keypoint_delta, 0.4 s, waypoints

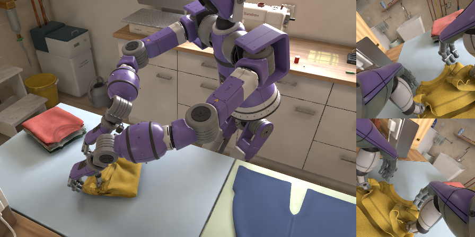R -297 805 811, 4 100 -7, -99 3 -13, 45, tips 15 17 125, 21 77 125, 4 76 125, -13 77 121. L -304 806 680, 4 100 7, 100 -3 -7, 44, tips 15 -17 125, 21 -76 125, 4 -77 125, -12 -77 122. Base. Camera 850, 0 61 79, 100 0 0

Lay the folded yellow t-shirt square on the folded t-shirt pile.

R490497507508497493508501502t500500500m500501500r500500500 L488496500514497498506503502t500500500i500500500m500500500r500500500 B500500500
